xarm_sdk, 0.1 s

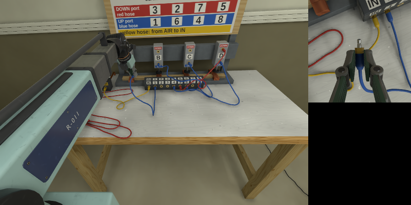R 786 -83 171, 39 -15 -91, -35 -94 1, 13. Base. Camera 27 -236 563, 78 4 -62, 2 -100 -5
arm.set_servo_cartesian([786.5, -82.5, 171.1, 179.7, -24.7, -20.5])
arm.set_gripper_position(119)
base.move(0.0, 0.0, 0.0)

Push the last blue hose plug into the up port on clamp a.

arm.set_servo_cartesian([845.3, -38.7, 174.1, 180.2, -24.8, -6.2])
arm.set_gripper_position(0)
base.move(0.2, 0.0, 0.0)
